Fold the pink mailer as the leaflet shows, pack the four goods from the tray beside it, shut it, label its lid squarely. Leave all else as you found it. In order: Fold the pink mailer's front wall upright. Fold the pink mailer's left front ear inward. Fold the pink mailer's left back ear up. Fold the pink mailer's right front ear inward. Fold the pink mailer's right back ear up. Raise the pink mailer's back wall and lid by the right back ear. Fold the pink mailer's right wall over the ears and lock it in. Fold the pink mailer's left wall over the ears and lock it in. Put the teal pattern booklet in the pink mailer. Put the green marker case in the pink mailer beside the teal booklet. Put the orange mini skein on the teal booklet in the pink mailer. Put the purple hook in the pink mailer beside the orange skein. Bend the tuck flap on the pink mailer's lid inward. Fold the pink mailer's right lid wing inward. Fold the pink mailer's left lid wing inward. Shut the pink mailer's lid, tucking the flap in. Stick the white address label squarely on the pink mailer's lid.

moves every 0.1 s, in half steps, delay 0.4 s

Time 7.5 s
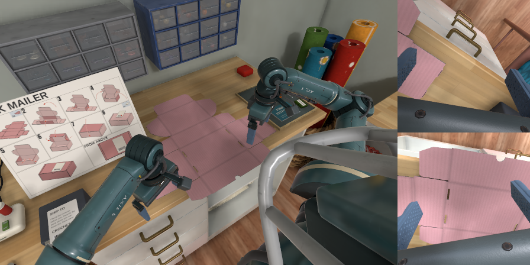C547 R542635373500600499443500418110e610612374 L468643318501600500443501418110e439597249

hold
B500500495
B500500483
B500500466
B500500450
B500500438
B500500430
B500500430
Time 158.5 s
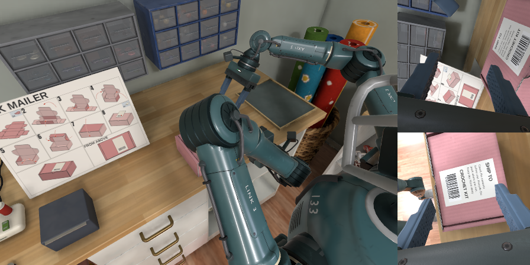C547 R519626399457585470445503584075e614587394 L524627369446517583510599486061e501565313

hold
hold
hold
hold
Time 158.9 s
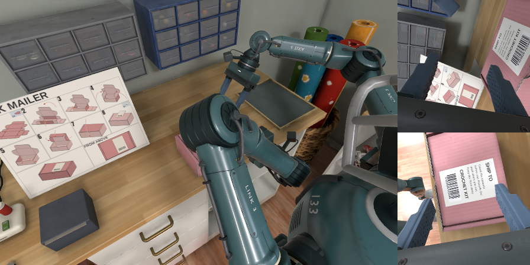C547 R519626399458585470445503584075e614588394 L524627369446517583510599486061e501565313

done
